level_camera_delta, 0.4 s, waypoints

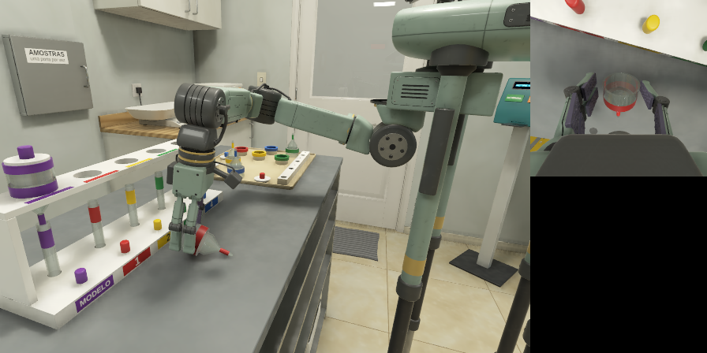R -141 298 535, -14 99 1, 11 0 99, 70. Base. Camera 343, 1 32 95, 100 -2 0

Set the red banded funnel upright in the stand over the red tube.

R500501500500500501480 B500500500
